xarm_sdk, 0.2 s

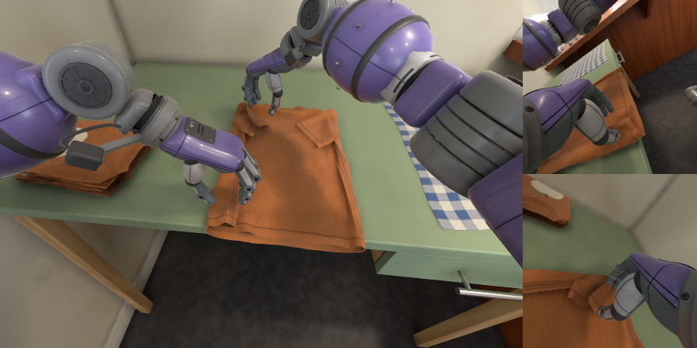R 710 58 860, 3 6 -100, 53 85 7, 44, tips 15 17 124, 21 76 126, 4 76 125, -13 77 122. L 437 87 851, 1 -6 -100, -17 98 -6, 36, tips 14 -21 124, 21 -72 125, 4 -72 125, -13 -73 122. Base. Head 6 46. Camera 208 8 1146, 69 7 -72, 10 -100 0
right.set_servo_cartesian([710.0, 58.1, 860.0, 176.0, -0.2, 148.0])
right.set_gripper_position(388)
right.move_thumb(15.0, 17.2, 124.1)
right.move_index(21.1, 76.2, 125.6)
right.move_middle(3.5, 75.8, 125.4)
right.move_ring(-12.6, 76.7, 122.0)
left.set_servo_cartesian([437.1, 87.0, 850.9, -176.4, 0.1, -170.0])
left.set_gripper_position(320)
left.move_thumb(14.4, -21.0, 124.1)
left.move_index(21.0, -72.2, 125.2)
left.move_middle(4.0, -72.2, 125.1)
left.move_ring(-12.6, -73.0, 121.5)
base.move(0.0, 0.0, 0.0)
head.move(5.7, 45.9)

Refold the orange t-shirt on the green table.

right.set_servo_cartesian([710.5, 58.8, 858.6, 176.0, -0.1, 148.0])
right.set_gripper_position(390)
right.move_thumb(14.9, 17.4, 124.1)
right.move_index(21.1, 76.0, 125.6)
right.move_middle(3.6, 75.5, 125.4)
right.move_ring(-12.6, 76.9, 122.0)
left.set_servo_cartesian([436.8, 86.7, 850.5, -176.4, 0.2, -169.9])
left.set_gripper_position(321)
left.move_thumb(14.5, -20.8, 124.1)
left.move_index(20.9, -71.6, 125.2)
left.move_middle(4.1, -71.6, 125.1)
head.move(5.6, 45.8)
